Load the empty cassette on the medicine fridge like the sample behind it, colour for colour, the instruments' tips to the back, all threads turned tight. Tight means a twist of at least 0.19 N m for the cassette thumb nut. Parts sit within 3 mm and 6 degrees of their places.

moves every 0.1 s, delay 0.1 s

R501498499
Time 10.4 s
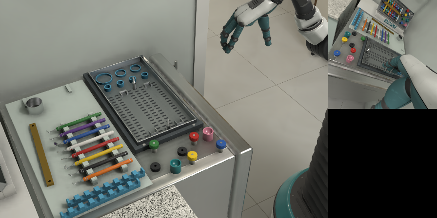C542 R553670502500600500403500477096t515488623i521606624m504606625r487607622l472604602e618685529

hold
Ri501500500r500489501l500498501
Ri502500500m501500500r500458494l502476507
Ri502500500m502500500r502437467l506446496
Rm502500500r503451448l507440468
Rl505463455
R502499499l501490466
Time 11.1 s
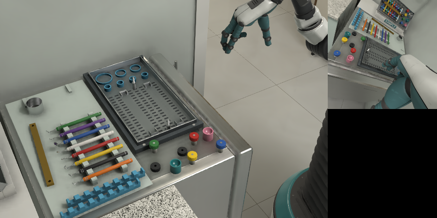C542 R553670502500600500403500477096t515488623i523605624m506606625r490540580l478541585e618685529

Rl500500486
Rr500501495l500501494
R501501499
R501508499e499510500
R501515499r500500499e499517499
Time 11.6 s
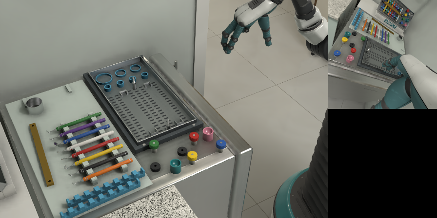C542 R553671502500600500403500477096t515488623i523606624m506606625r490541567l479539560e619687529

R501515499e498518498
R501504499500500501500e498509498
hold
hold
hold
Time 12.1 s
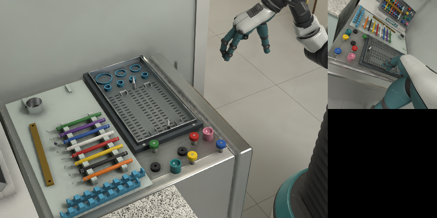C542 R553676502499600500403500477096t515488623i523606624m506606625r490541566l479539560e618692528

hold
hold
B504502507
B513507521
B523513537
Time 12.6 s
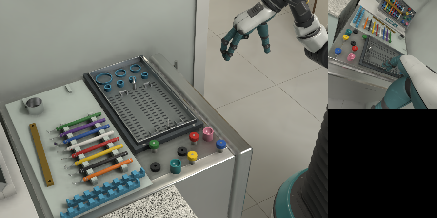C542 R553675500499600500403499476096t515488623i523606624m506606625r490541566l479539560e616692525

B531518551
B537522561
B540523565
B539523564
B535521558
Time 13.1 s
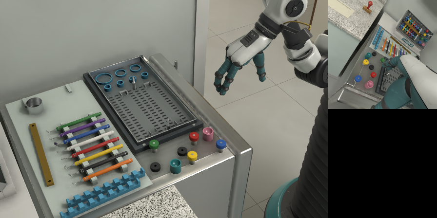C542 R544676458500600500410500456096t515488623i523606624m506606625r490541566l479539560e601692494

B529517548
B520512534
B510506517
hold
hold
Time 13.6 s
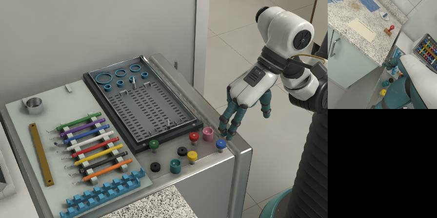C542 R544676431499600501417500445096t515488623i523606624m506606625r490541566l479539560e596692479

hold
hold
R499500496
hold
hold
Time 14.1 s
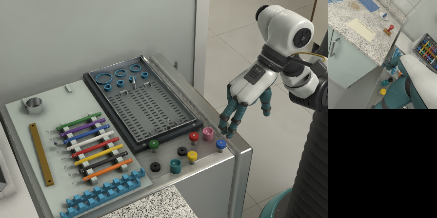C542 R544676432499600500416500445096t515488623i523606624m506606625r490541566l479539560e596692479

hold
hold
hold
hold
R500499500
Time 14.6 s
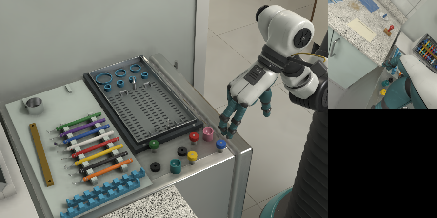C542 R544676432499600500416500445096t515488623i523606624m506606625r490541566l479539560e596692479

R498500501501501502500
R495501502501502503500
R492502504502502504500
R488503506503503505500
R485504508504503507500
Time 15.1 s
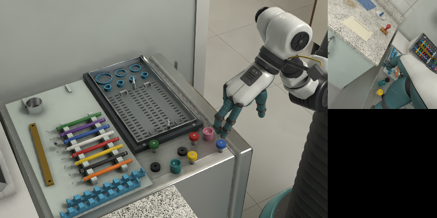C542 R540677434494600503415497448096t515488623i523606624m506606625r490541566l479539560e596693481

R482505511505504508500
R480506514506505509500
R478506516508505511500
R476505518509505512500
R474505522511505513500
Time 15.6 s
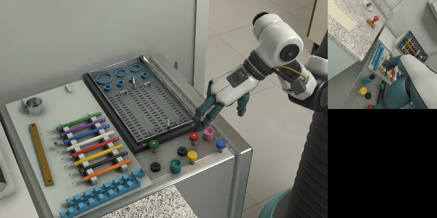C542 R527681442478596516412487454096t515488623i523606624m506606625r490541566l479539560e597696484

R473504526513506514500
R472502528515506516500
R472500531517505517500
R474498534519505517500
R476495536521505517500
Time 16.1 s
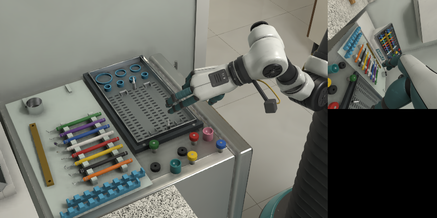C542 R511682459456578544413475457096t515488623i523606624m506606625r490540566l479539560e599700490

R477492537524504518500
R480488536527504518500
R483485535530504518500
R487481532533503518500
R491478528535502518500
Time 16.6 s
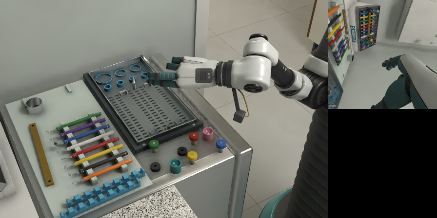C542 R499674479442529576419471449096t515488623i523606624m506606625r490540566l479539560e602705499

R495476523537502517500
R498475516540502516500
R501476509543501516500
R504479500545500515500
R507484492547500514500
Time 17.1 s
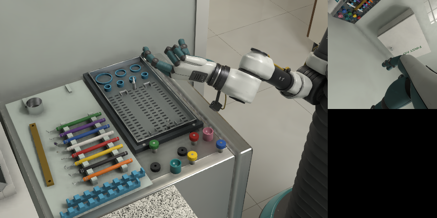C542 R498659486446454570424492435096t515488623i523606624m506606625r490540566l479539560e607709509

R510489484548500513500
R510493476548499512500
R507494467547498512500
R502493459546498513500
R498494453545498513500
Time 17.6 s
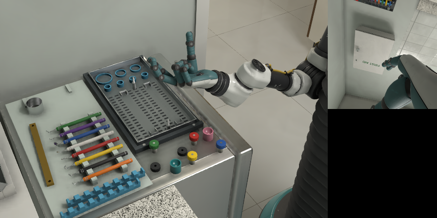C542 R501654470463407504423528443096t515488623i523606624m506606625r490540566l479539560e608711517

R497497451544497513500
R496504454543497513500
R495512457544497513500
R495519463543498513500
R494525469543498512500
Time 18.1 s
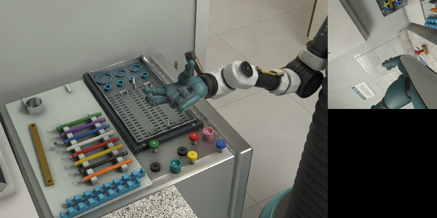C542 R500659444486427433415544470096t515488623i523606624m506606625r490540566l479539560e599708515

R493529476543497511500
R492533484542497509500
R491536492542497508500
R491537499541497507500
R491536507540496505500
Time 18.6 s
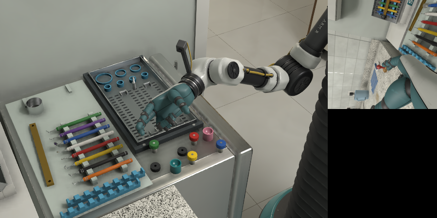C542 R495680435499493400408540499096t515488623i523606624m506606625r490540566l479539560e590703513

R492534515538496503500
R492532521537497502500
R493530526537498501500
R496524527534499501500
R498516524530501501500
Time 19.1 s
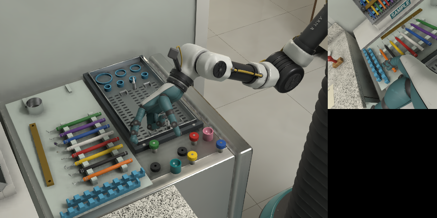C542 R490700448503557418406530518096t515488623i523606624m506606625r490540566l479539560e583698510

R500511519526503501500
R502506517523503501500
R503504516522503501500
R504501516520504500500
R506499516519504500500
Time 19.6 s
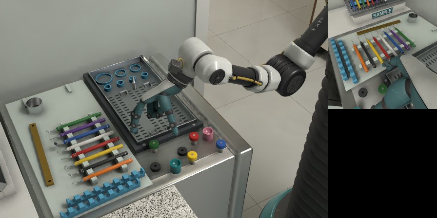C542 R490706459498586449408518534096t515488623i523606624m506606625r490540566l479539560e582696502

R507497515518504499500
R507495514516503499500
R508495513515503499500
R508494512514504499500
R508492510512504498500
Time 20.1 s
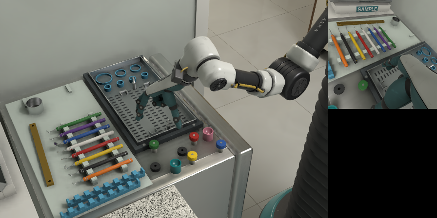C542 R494705468497597476410508544096t515488623i523606624m506606625r490540566l479539560e583694495

R508492510511503498500
R509493509510503498500
R508493507509503498500
R507493506508502499500
R506493505507502499500
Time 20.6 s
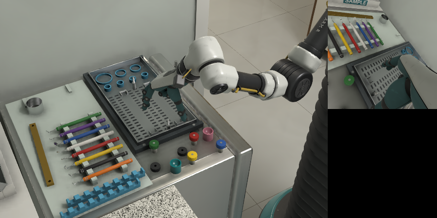C542 R497702473499600493413502549096t515488623i523606624m506606625r490540566l479539560e584692491

R506494504505502499500
R505495503504501499500
R504497502503501500500
R503497500
hold
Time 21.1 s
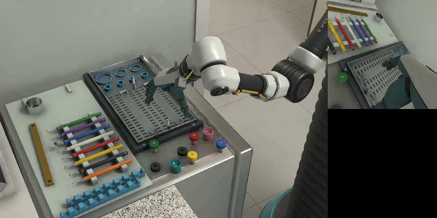C542 R499700475500600500414500552096t515488623i523606624m506606625r490540566l479539560e584691490

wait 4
R502497500
hold
R502497500
hold
hold
R502499497500497500500t500503501i500496501m500496500
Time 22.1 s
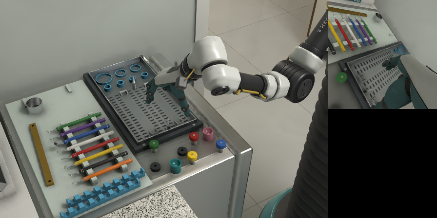C542 R499700475500600500414500551096t515488623i523606624m506606625r490540566l479539560e584691490

R502500493500493500500t500512501i500485501m500488500
R503501489500489500500m500488500
R503501486500485500500t500512500i501489500m500488500
R503502482500480500500t500511500i501489500m500488500
R503504478500476500500t500513500i500488500m500488500
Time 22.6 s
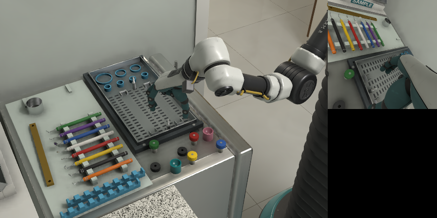C542 R500701470500600500406500534073t515502624i524589626m506591625r490540566l479539560e587693489

R504505475500473500500t500513500i500489500m500488500
R504505474500472500500t500511500i500495500m500488500
R504505474500472500500t500508500i500495500m500495500
R504505474500471500500t500502500i500496500m500496500
R504504474500471501500t500502500
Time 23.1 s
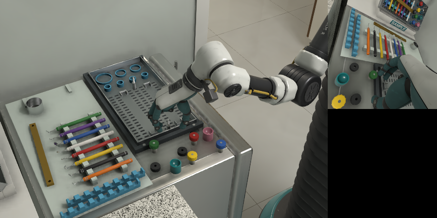C542 R501704457501600501401501485041t515519624i524575626m506575625r490540566l479539560e589694488

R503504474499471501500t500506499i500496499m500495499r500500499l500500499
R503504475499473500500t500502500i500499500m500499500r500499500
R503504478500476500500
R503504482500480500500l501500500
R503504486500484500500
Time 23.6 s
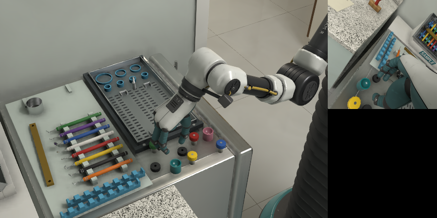C542 R502708444500600501420501440036t515521624i524572626m506572625r490540566l478539559e586692488

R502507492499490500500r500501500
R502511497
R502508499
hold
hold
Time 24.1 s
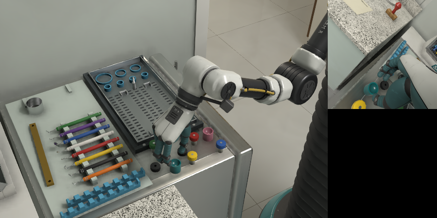C542 R503712441500600500428500431036t515521624i524572626m506573625r490540566l479539559e586692489

R501498500
hold
R500498502500502500500
R498498504500505500500
R496498506500509500500
R495498508501512500500
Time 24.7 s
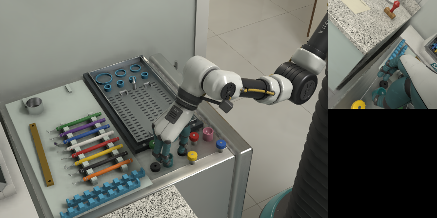C542 R502712442500600500424500435036t515521624i524572626m506573625r490540566l479539559e586692489

R494498509501513501500
R495497508500511501500
R496497506500509500500
R498497505500506500500
R500498502500503500500
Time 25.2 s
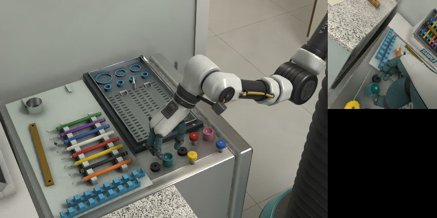C542 R498712446500600500413500451036t515521624i524572626m506573625r490540566l479539559e586692489

hold
hold
hold
R501504499
R501509499
R501514500
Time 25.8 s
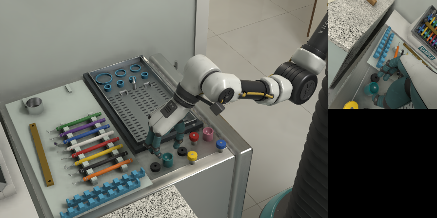C542 R498713446500600500412500452036t515521624i524572626m506573625r490540566l479539559e587693489

R501515500500500501500t500505500i500494500m500495500
R501514500
R502509500t500505500i500494500m500495500
R501504500t500505500i500494500m500495500
Ri500499500m500495500
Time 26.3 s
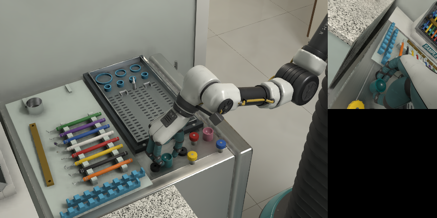C542 R498720446500600500412500452026t515526625i524566626m506567625r490540566l479539559e588694491

Rt500503499i499497499m500499499
Rt501510497i499495498m500497498r500500498l500500499
Rt501516495i499491497m500494497r500500497l500500497
R502499500t501518495i499491497m500493497
R502497500r500500497l501500497
R502489499t502516496i498491498m500493498r500500497
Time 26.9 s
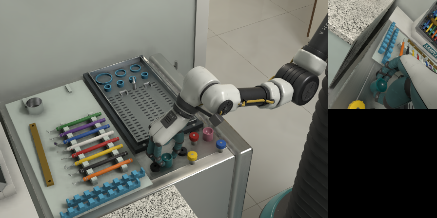C542 R498720446500600500412500452022t515528624i524565625m506566625r490540563l479539556e588695491

R501479499t502513496i498492498m500494498l501501498
R500470500t502511498i499493499m500495499r500500497l500500498
R500468503i499493498l500500498
R497471513t502511497r499500497l500500498
R492477525m500495498
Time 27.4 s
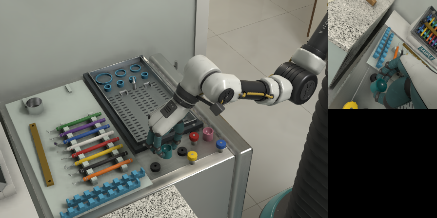C542 R498709447499600500412500452023t515527624i524565626m506566625r491540559l479539553e585692490

R486487540
R482494551r500501499l500501499
R479498559
R479498559
R479498560r500501499l500501499
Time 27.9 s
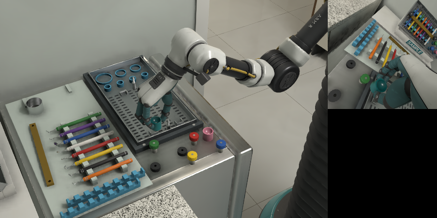C542 R488705472500600500412500452023t515527624i524565625m506565625r490541557l479540551e574693512

R479497559
R479498560
R479498562r500502499
R479498560500500500500t502513497
R478498561t502515496i499493498m500494498
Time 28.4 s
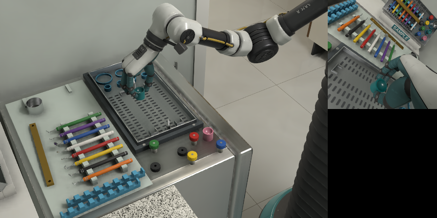C542 R476705504500600500412500452023t515527624i524565625m506565625r490543556l478541551e567685540

R478498561t502516496i498492498
R479497560t502517495m500493497
R480498559i498491497
R481500554
R487512538
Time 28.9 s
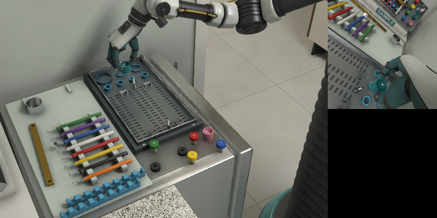C542 R464705536500600500412500452022t515528624i524565625m506565625r490543556l478541551e561672554

R493523522
R499525508501500500500
R501518502
R502509499t502514496i499492498m499494498
Rt502511497i499494498m500495498
